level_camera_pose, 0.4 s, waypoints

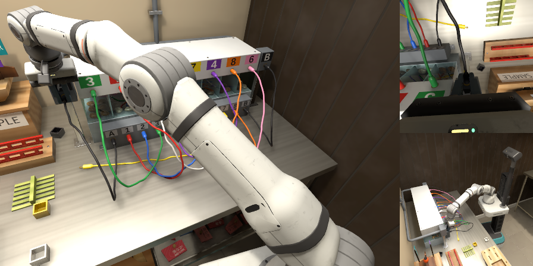R -382 393 580, -10 97 21, -90 0 -44, 13. Base. Camera 615, 5 65 75, 100 -7 0
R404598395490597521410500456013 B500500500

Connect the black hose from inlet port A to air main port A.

R403598399489597523410500456000
